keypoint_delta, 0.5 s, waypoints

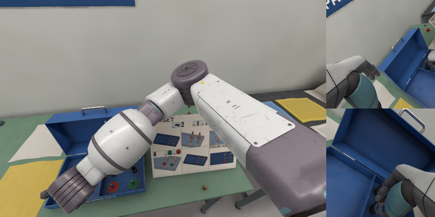R -248 579 230, 5 100 7, -7 -7 99, 3, tips 22 46 152, 30 67 154, 5 71 154. L -553 292 196, -1 100 1, -28 1 -96, 119, tips 22 14 152, 30 -130 154, 6 -130 154. Base. Head -10 42. Camera 649, 0 67 74, 100 0 0

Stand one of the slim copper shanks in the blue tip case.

R500505500500499504500500495t496510497i499497499m501491495 L500500500 B500500500
